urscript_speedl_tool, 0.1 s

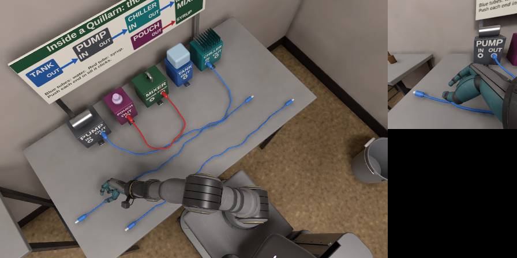R -307 1071 135, -64 61 -47, -59 0 80, 9, tips 13 24 104, 13 55 105, 5 37 62. Base. Camera 1139, 2 94 35, 100 -2 0

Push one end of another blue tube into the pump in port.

speedl(in_tool([0.000, -0.003, -0.009, 0.00, 0.00, 0.00]), a=5)
rq_move(227)
set_thumb([0.000, 0.000, 0.000])
set_index([0.000, 0.000, 0.000])
set_middle([0.000, 0.000, 0.000])
set_base([-0.001, 0.010, 0.00])
